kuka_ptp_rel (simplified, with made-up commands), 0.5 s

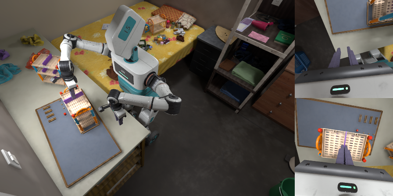R joints 119 30 -98 92 -72 93 70, 490 -132 290, 14 -2 -99, -16 -99 0, 2. L joints 137 49 -117 115 -60 88 49, 379 220 262, 0 0 -100, -15 -99 0, 27. Torso joints 348. Base. Camera 650 701 1218, -44 -41 -80, -70 71 3

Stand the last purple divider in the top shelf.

R: PTP_REL {A1 -0.61, A2 0.18, A3 -0.95, A4 0.31, A5 -0.60, A6 -1.25, A7 -0.18}
R: GRIP(0.0)
L: PTP_REL {A1 -0.07, A2 0.04, A3 -0.05, A4 0.10, A5 -0.10, A6 -0.11, A7 0.04}
SET_torso({t1 0.9})
